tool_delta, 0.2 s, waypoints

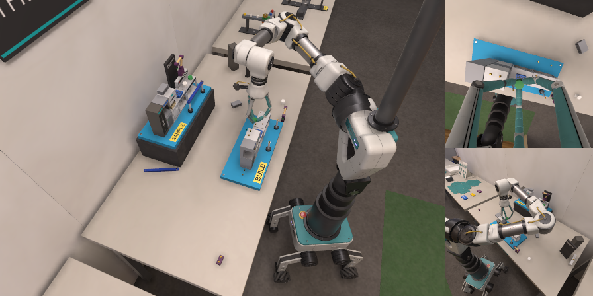R 108 889 820, -2 100 0, 59 1 81, 16, tips 0 -13 198, 13 8 199, -12 8 199. Base. Camera 1084, -2 80 60, 100 3 0

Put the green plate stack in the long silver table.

R507573526499501512485t500513495i482489492m518489492 B500500500
